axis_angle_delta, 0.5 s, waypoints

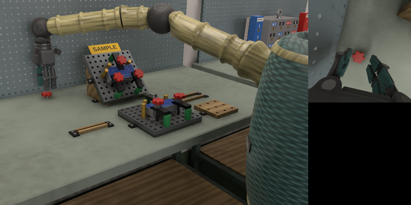R 981 -435 64, -1 1 -100, -78 63 1, 53. Base. Camera 342 773 489, 14 -92 -36, -99 -16 3

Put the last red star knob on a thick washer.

position: 0.4 0.3 -3.8; rotation: -0.40 -0.92 0.02 0.5
base: 0.0 0.0 0.0
